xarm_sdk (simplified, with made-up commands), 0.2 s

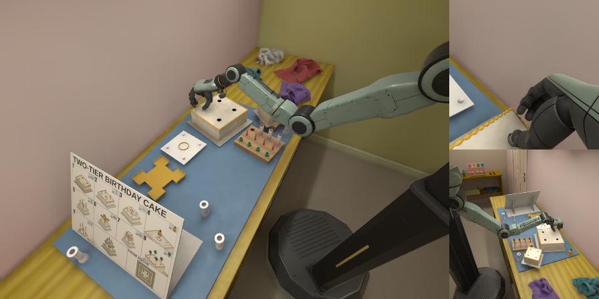R 694 469 128, 16 19 -97, 63 74 24, 29, tips 20 33 148, 31 81 150, 8 80 150, -14 48 79. Base. Camera -168 654 790, 62 -23 -75, -35 -94 -1
arm.set_servo_cartesian([694.1, 468.7, 127.5, 166.0, 0.0, 139.8])
arm.set_gripper_position(213)
arm.move_thumb(20.0, 32.5, 148.0)
arm.move_index(31.0, 80.6, 149.7)
arm.move_middle(7.8, 80.3, 149.5)
arm.move_ring(-13.8, 48.4, 79.2)
base.move(0.0, 0.0, 0.0)

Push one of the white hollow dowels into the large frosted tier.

arm.set_servo_cartesian([694.1, 468.7, 118.4, 165.9, 0.0, 139.8])
arm.set_gripper_position(221)
arm.move_thumb(19.8, 31.9, 149.0)
arm.move_index(31.7, 81.1, 149.7)
arm.move_middle(7.8, 80.2, 149.5)
arm.move_ring(-13.8, 48.4, 78.9)
